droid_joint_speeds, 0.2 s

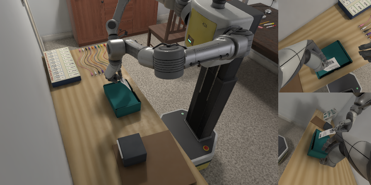R joints 78 78 -112 109 -25 25 86, 513 -224 158, 2 13 -99, 17 98 14, 29, tips 15 28 134, 24 73 136, 7 73 135, -11 74 131. L joints 92 35 -92 106 89 -64 99, 556 -47 192, -55 -19 -81, -82 -7 57, 0, tips 17 -42 133, 18 -53 135, 7 -48 68, -11 -47 60. Torso joints 758. Base. Camera 771 796 911, -27 -67 -69, -94 35 3

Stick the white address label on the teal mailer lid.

[0.11, -0.13, -0.08, 0.03, -0.06, -0.11, 0.15, 0.71, 0.000, 0.000, 0.000, 0.000, 0.000, 0.000, 0.000, 0.000, 0.000, 0.000, 0.000, 0.000, -0.08, -0.03, -0.04, -0.06, -0.08, 0.04, -0.01, 1.00, -0.005, -0.001, -0.001, 0.000, 0.000, 0.000, 0.000, 0.000, 0.000, 0.000, 0.000, 0.000, 0.000, 0.000, 0.000, 0.00]
